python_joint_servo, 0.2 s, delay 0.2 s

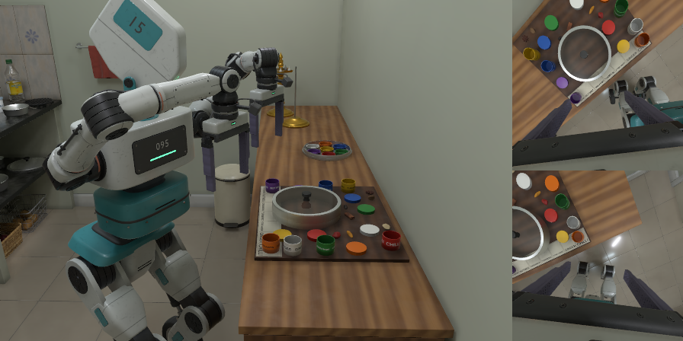R joints 127 9 -93 88 -54 94 -101, 372 18 1024, 0 0 -100, 0 -100 0, 128. L joints 12 119 21 121 -48 101 -142, 276 343 1028, 0 0 -100, 0 -100 0, 128. Torso joints 238. Base. Camera 1069 -822 1491, -54 75 -38, 81 58 -1
right.servo_j([2.219, 0.163, -1.627, 1.529, -0.937, 1.647, -1.768])
right.gripper.move(0.128)
left.servo_j([0.214, 2.070, 0.362, 2.116, -0.833, 1.758, -2.484])
left.gripper.move(0.128)
torso.move(0.238)
base.move(0.000, 0.000, 0.000)

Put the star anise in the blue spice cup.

right.servo_j([2.222, 0.165, -1.625, 1.535, -0.934, 1.647, -1.763])
left.servo_j([0.226, 2.065, 0.359, 2.120, -0.833, 1.764, -2.482])
base.move(0.064, -0.005, -0.152)
